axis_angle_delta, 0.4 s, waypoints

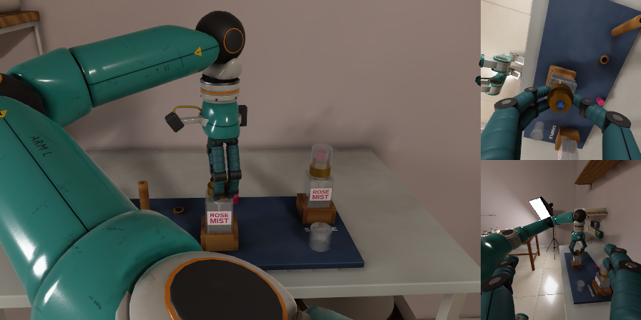R 456 -84 322, -14 99 -7, 99 14 2, 126, tips 0 -75 146, 12 74 147, -12 74 147. L 509 303 124, -1 0 -100, 91 41 0, 30, tips 0 24 145, 12 -23 146, -12 -22 146. Base. Camera -45 196 430, 90 12 -42, 14 -99 2

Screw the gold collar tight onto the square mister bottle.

right position: 0.0 0.0 0.0
left position: 0.0 -0.2 0.0; rotation: 0.00 0.00 -1.00 51.6; gripper: 1.6; thumb: 0.0 -1.4 -0.4; index: 0.0 1.3 -0.4; middle: 0.0 1.3 -0.4
base: 0.0 0.0 0.0
